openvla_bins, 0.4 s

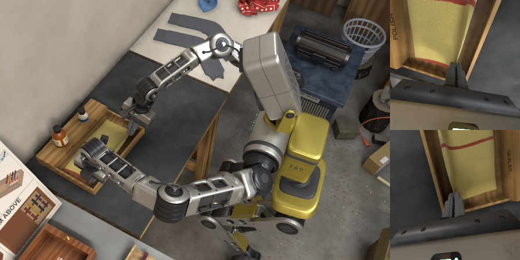R -232 4 1454, -37 66 65, -84 -54 8, 2. L -343 160 1338, -23 48 85, 84 54 -7, 3. Base. Camera 2052, 6 -58 -82

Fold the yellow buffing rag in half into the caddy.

128 128 128 128 128 128 5 127 127 129 128 128 128 12 128 128 128
